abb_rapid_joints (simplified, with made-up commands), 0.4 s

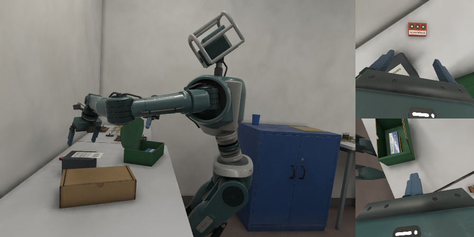R joints 97 67 -110 91 -46 67 -84, 458 -283 134, -3 64 -77, 100 5 0, 0. L joints 78 40 -81 87 -108 66 21, 600 173 116, 39 -20 -90, -44 -90 0, 102. Torso joints 376. Base. Camera -38 1068 379, 22 -97 -12, -97 -23 8
T_ROB_R: MoveAbsJ [97.2,67.5,-109.9,90.5,-46.4,67.4,-83.7], v10, fine, tool0;
T_ROB_R: g_MoveTo 0.0;
T_ROB_L: MoveAbsJ [78.2,40.2,-81.3,86.5,-108.0,66.2,21.3], v10, fine, tool0;
T_ROB_L: g_MoveTo 102.4;
Set_torso [376.2];
Set_base [0.0,0.0,0.0];

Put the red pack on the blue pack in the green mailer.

T_ROB_R: MoveAbsJ [97.3,67.6,-109.9,90.7,-46.5,67.3,-83.6], v10, fine, tool0;
T_ROB_R: g_MoveTo 0.3;
T_ROB_L: MoveAbsJ [76.4,28.0,-82.2,71.7,-117.6,60.5,32.8], v200, fine, tool0;
Set_base [-0.1,-0.1,0.0];
